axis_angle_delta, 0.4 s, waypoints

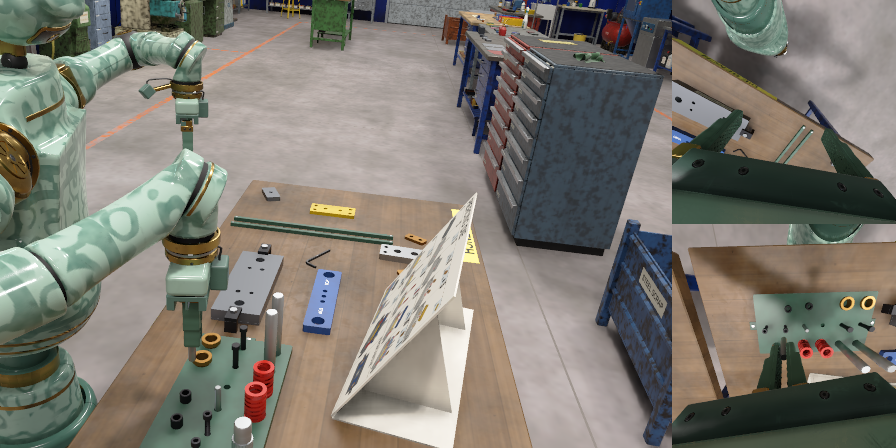R 325 -375 193, 0 1 -100, 13 99 1, 9. L 319 269 238, 0 0 -100, 0 100 0, 110. Base. Camera 327 -1037 663, 24 88 -42, 97 -22 9

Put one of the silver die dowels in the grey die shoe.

right position: 5.9 14.7 -2.9; rotation: -0.02 -0.02 1.00 18.8; gripper: 0.0
left position: 0.1 0.0 0.0
base: 0.0 0.0 0.0
